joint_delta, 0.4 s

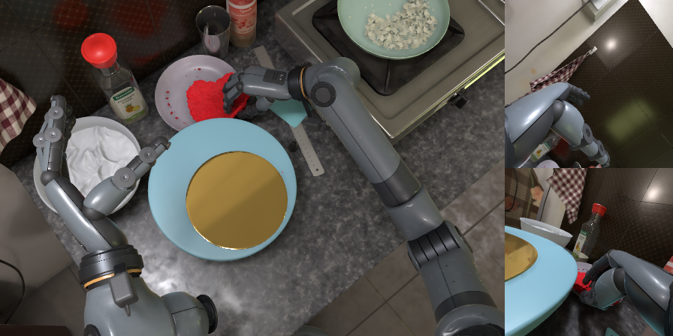R joints 19 31 5 90 75 -63 -28, 651 -271 48, 19 47 -86, 80 44 42, 12, tips 17 32 124, 25 61 125, 6 60 126, -14 62 121. L joints 45 13 -30 127 -7 -74 123, 558 -36 467, 53 -85 -1, -85 -53 -5, 96, tips 17 13 122, 29 -106 124, 6 -107 125, -18 -107 121. Torso joints 588. Camera 297 -28 977, 24 -20 -95, -62 -79 1

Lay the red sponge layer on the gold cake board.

R498502502504501498502488t500506500i499492500m500490499r501491500
